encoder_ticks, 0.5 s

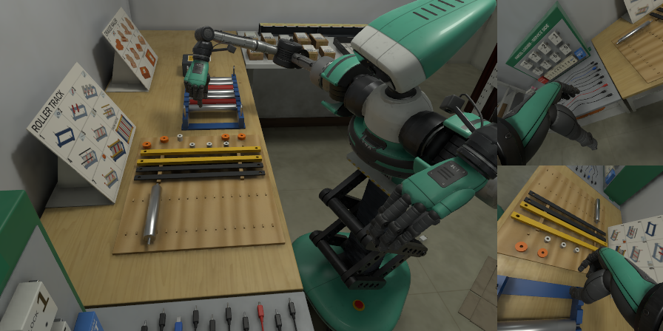R joints 92 87 -62 85 109 -88 -52, 480 -492 138, -7 -14 -99, 61 78 -16, 22, tips 15 21 125, 15 72 125, 7 43 74, -10 40 66, -21 39 59. L joints 132 88 -71 118 99 -96 23, 419 344 302, 0 1 -100, -99 17 0, 96, tips 15 12 123, 21 -106 124, 4 -106 125, -13 -107 122, -28 -104 102. Torso joints 148. Base. Camera 827 560 710, -36 -70 -62, -90 43 4
3100,3033,1344,3010,3291,1051,1451,22,15,21,125,15,72,125,7,43,74,-10,40,66,-21,39,59,3545,3049,1242,3388,3174,957,2308,96,15,12,123,21,-106,124,4,-106,125,-13,-107,122,-28,-104,102,148,0,0,2048

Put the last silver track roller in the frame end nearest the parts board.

3205,2925,1227,3100,3152,1198,1845,22,15,20,125,15,73,126,7,44,73,-10,40,66,-21,39,58,3546,3049,1242,3388,3174,957,2308,96,15,12,123,21,-106,124,4,-106,125,-13,-107,122,-28,-104,102,148,0,0,2048
